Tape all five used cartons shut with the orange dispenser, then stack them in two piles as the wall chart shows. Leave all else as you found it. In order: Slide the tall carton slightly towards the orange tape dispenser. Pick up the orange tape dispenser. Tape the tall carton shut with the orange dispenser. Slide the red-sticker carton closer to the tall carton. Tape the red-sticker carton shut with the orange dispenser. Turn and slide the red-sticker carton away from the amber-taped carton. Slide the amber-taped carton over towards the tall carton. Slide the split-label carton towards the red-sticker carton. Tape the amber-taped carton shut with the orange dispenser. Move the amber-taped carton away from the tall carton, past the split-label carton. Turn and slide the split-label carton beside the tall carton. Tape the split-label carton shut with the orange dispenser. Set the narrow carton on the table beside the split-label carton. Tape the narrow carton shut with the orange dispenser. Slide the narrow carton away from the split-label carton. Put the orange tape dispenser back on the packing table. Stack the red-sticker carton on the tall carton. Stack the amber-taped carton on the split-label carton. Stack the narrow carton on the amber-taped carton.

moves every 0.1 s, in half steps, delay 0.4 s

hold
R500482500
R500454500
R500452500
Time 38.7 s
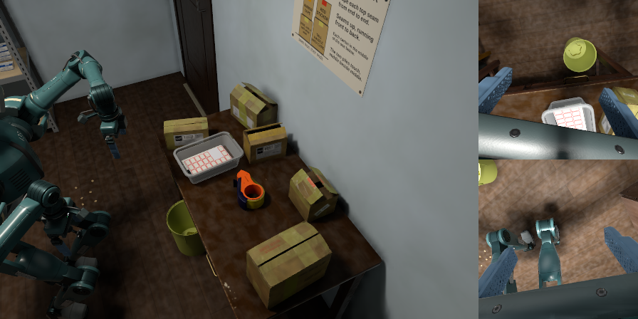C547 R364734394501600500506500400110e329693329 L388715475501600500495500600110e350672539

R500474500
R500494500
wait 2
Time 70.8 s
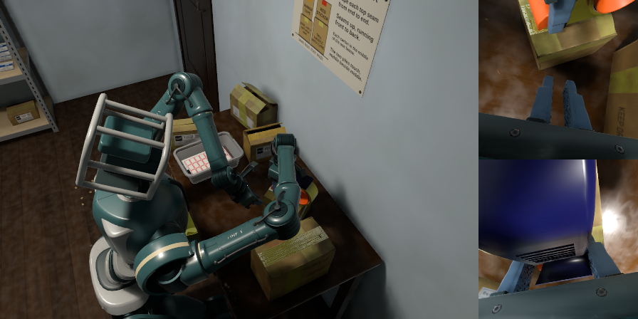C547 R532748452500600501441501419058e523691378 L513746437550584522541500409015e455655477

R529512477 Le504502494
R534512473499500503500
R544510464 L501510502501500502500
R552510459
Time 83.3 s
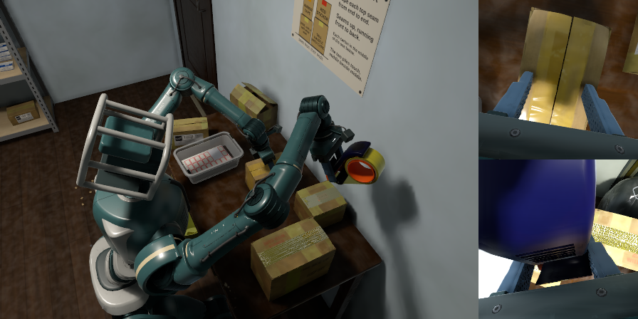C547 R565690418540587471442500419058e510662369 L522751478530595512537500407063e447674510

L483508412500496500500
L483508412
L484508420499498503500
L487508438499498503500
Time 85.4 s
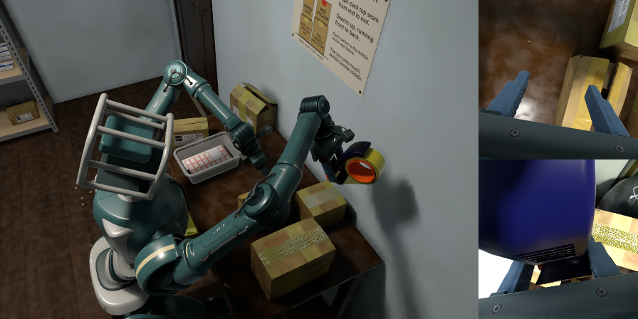C547 R565690418540587472442500419058e510662369 L514736467532594516545500411075e444664505

L490494628504494494500e440546549
L490496628505494496504
L488498628505494496500
L490496628506494493503e453550533
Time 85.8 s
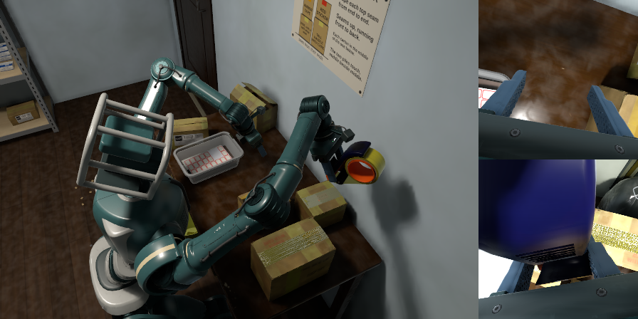C547 R565690418540587472442500419058e510662369 L511735494535592519548500412082e430669518

L488496628506494493500e457546527
L488496628504494494504
L490494628504494494500
L489494626504494494503
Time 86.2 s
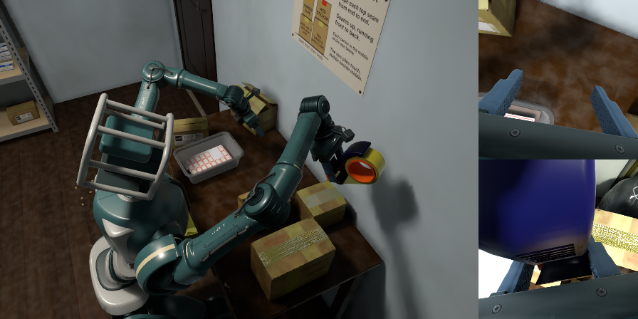C547 R565690418540587471442500419058e510662369 L509735521538590523552501414089e418677527

L488496626504494494500
L490494628504494494504
L490494628506494493500e510510502
L490496617506494493500e518506501
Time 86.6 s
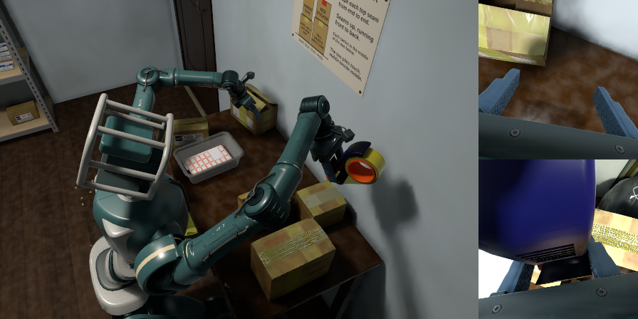C547 R565690418540587472442500419058e510662369 L507733547540587527555500417096e410686531

L495496576
L499498529501498497500
hold
hold
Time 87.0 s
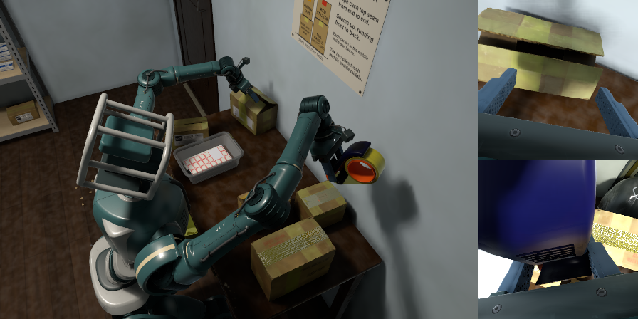C547 R565690418540587472442500419058e510662369 L505733577543584532559500419100e411690532

L499524498
L499548498
L496564502
L496560502
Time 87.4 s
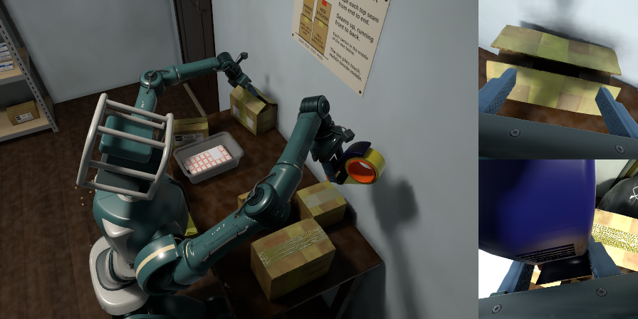C547 R565690418540587471442500419058e510662369 L504732581544584532560500420100e412690532

L498548501
L501536497
L504520483500502500500
L511512465
